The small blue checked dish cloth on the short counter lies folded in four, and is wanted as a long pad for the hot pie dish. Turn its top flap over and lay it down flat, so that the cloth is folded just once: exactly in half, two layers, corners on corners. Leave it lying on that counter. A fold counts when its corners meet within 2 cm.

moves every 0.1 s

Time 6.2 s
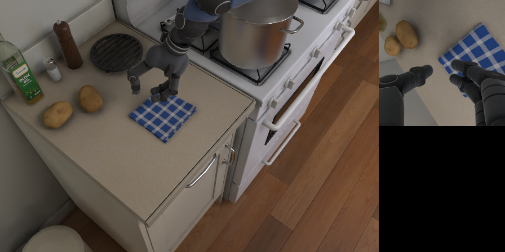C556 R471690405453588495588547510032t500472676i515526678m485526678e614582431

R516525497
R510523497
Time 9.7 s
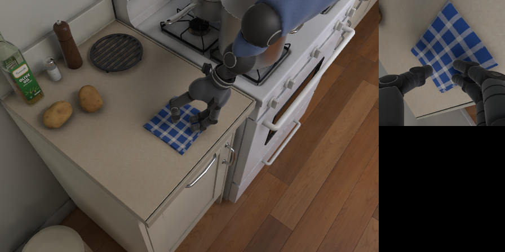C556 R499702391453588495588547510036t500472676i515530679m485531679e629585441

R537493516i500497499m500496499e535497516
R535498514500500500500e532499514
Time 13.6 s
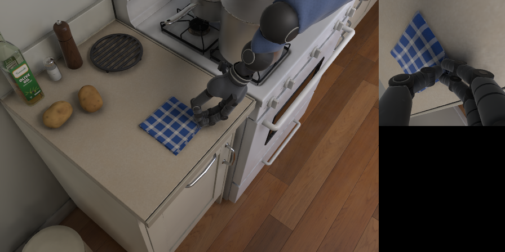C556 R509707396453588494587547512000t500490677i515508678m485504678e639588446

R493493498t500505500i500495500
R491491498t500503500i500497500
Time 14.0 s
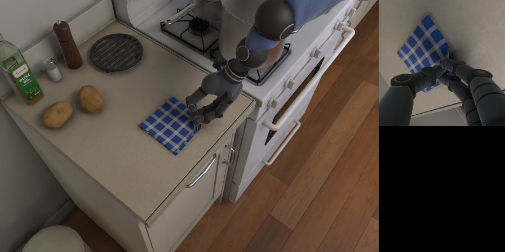C556 R505704396453588494587547512000t500491677i515508679m485503678e636587445

Rt500514493i500488494m500490495
Ri500488495
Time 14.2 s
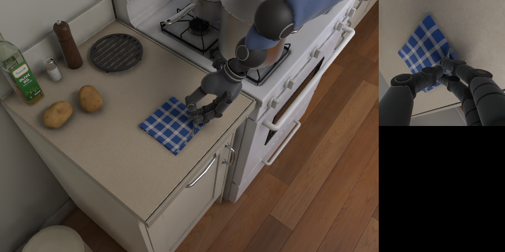C556 R506704396453588494587547512000t500492677i515508679m485501677e636587445

hold
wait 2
R500498499m500493497
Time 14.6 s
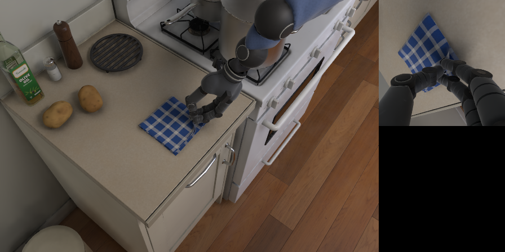C556 R505704396453588494587547512000t500493677i515508679m485501677e636587445

hold
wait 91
R490497497499504500500e489500495
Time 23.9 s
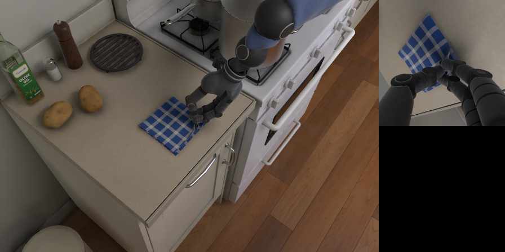C556 R506704396453588494587547512000t500493676i515508679m485501677e636587445

R478496496498508500500
R471496497497511499500
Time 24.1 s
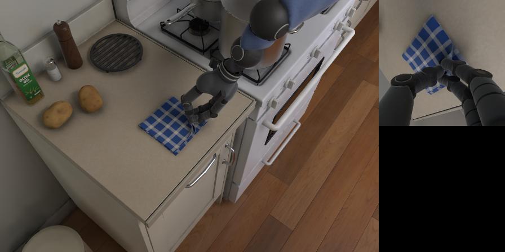C556 R501703396453588495588547506000t500493676i515508679m485501677e632586443

R471496501496513499500
R473496506495515500500
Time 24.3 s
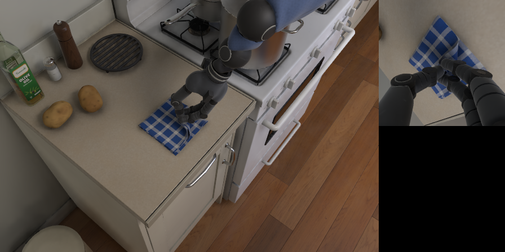C556 R494703396454589496589546495000t500493676i515508679m485501677e627588440

R476496511494516501500
R479496515494517501500
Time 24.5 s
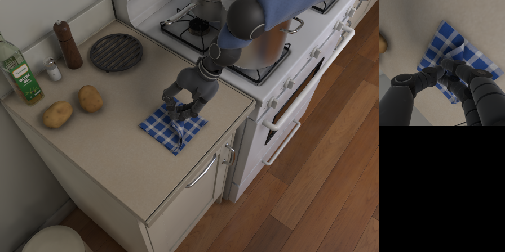C556 R488702399453588498587546482000t500493676i515508679m485501677e624590439

R481497518494517500500e489509495
R484498521494517500500e492510497
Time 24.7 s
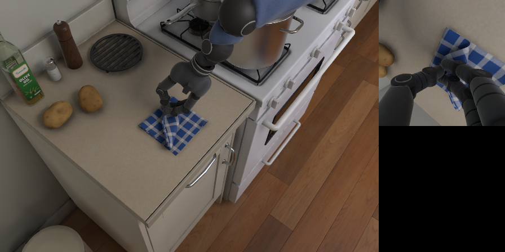C556 R484702403453589500584544469000t500493676i515508679m485501677e621591438

R487498523494517501500e494512499
R488499525494516501500e496512500
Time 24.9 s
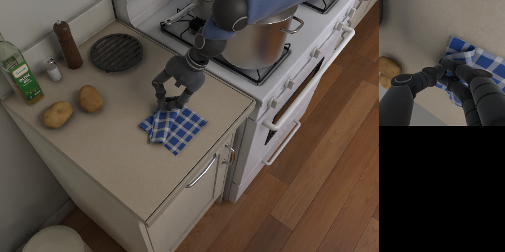C556 R481702409453589501579542456000t500493676i515508679m485501677e620593438

R489499526494516501500e495511499
R488499527494516501500
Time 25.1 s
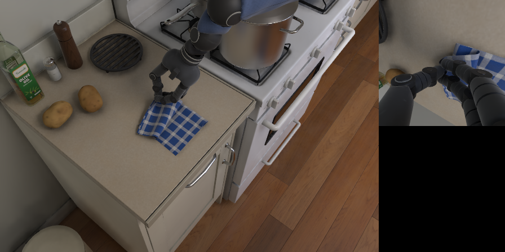C556 R478702415453588502573540444000t500493676i515508679m485501677e620595438

R487499528494516501500
R485501527494516501500
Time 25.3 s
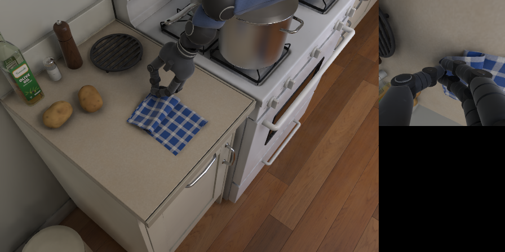C556 R475702421454588504565537434000t500493676i515508679m485501677e618598437

R483502525494516501500
R482503524495515501500
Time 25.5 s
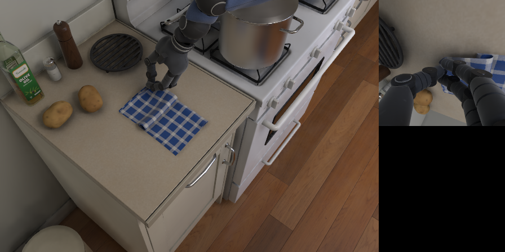C556 R471703427454589505556533424000t500493676i515508679m485501677e616601436

R481503522496513501500
R482504519497511501500
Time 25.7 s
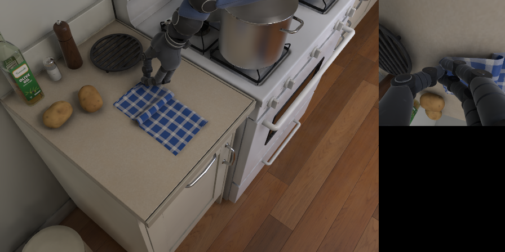C556 R467704433454589506548530418000t500493676i515508679m485501677e613604434

R483504515498509501500
R486504512498507501500
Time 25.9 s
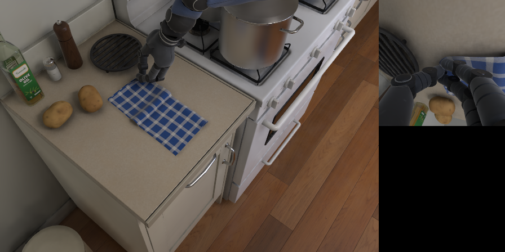C556 R463706437454589507542529414000t500493676i515508679m485501677e609606432

R488503509499506501500
R493500505
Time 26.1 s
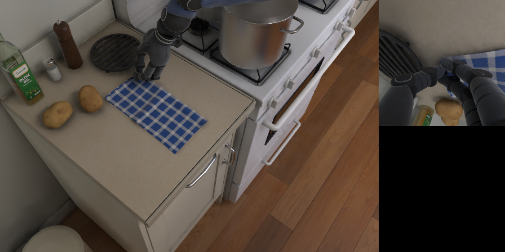C556 R460707439454589508538527412000t500493676i515508679m485501677e606608430

R498499500500501501500
R501498498
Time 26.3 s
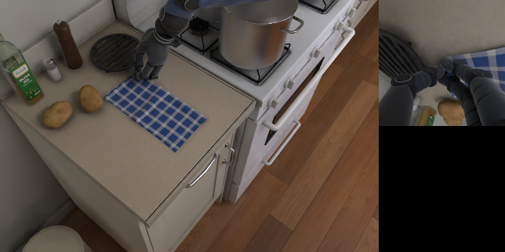C556 R459707440454588508537527411000t500493676i515508679m485501677e606608430

hold
hold
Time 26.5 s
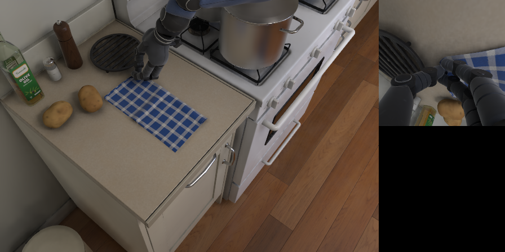C556 R460707440454588508537528411000t500493676i515508679m485501677e606608430

hold
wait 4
R500498499
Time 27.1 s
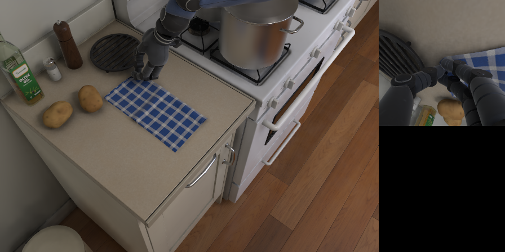C556 R460707440454588508537528411000t500493676i515508679m485501677e606608430

R500497499t500507496i500493496m500497498
R501496498t500495499i500503498m500509500
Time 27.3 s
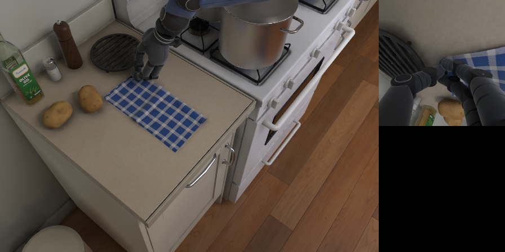C556 R459706440454588508537528411000t500493676i515508679m485502677e606608430

R501494497t500497500i500500499m500507501
R501486496t500488501i500509500m500514501e496494497
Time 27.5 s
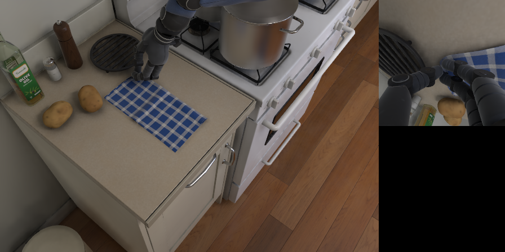C556 R460705439454588508537528411000t500490676i515509678m485507678e607607430

R502476495t500493501i500505500m500508501e499487498
R504468491502497499500t500488500i500512500m500513500
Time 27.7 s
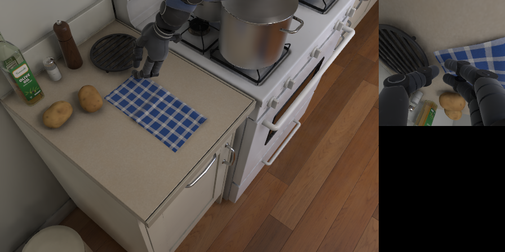C556 R460699438454588508538528412008t500483676i515514678m485514678e607604430

R506465486504494499500t500484500i500517500m500518500
R507460480507491499500t500478500i500523500m500522500
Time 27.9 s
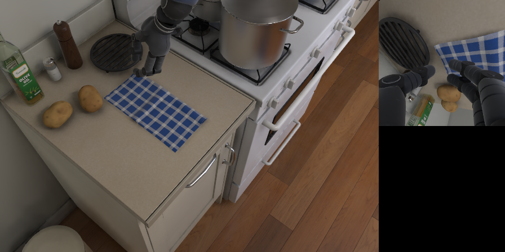C556 R462691435453588509542531415030t500473676i515525678m485525678e609599431

R509460474509488499500t500476500i500525500m500525500
R511462468510487498500m500518500
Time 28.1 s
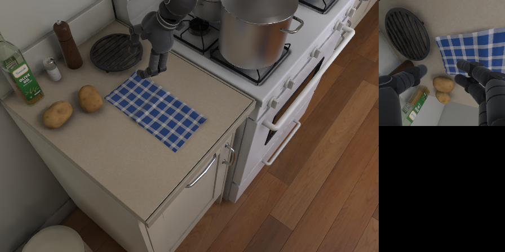C556 R464683429453587511551537422060t500458677i515540678m485540678e611592431

R513465464509487498500e505470496
R514471463508488498500
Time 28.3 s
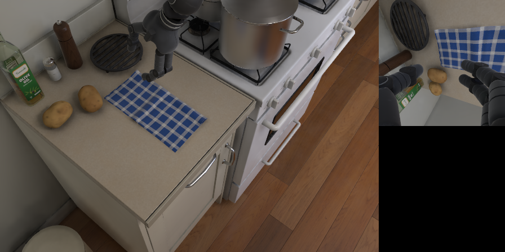C556 R467675422452587513558542430070t500453676i515546678m485546678e613585431

R514476465507489498500
R511483471505492499500
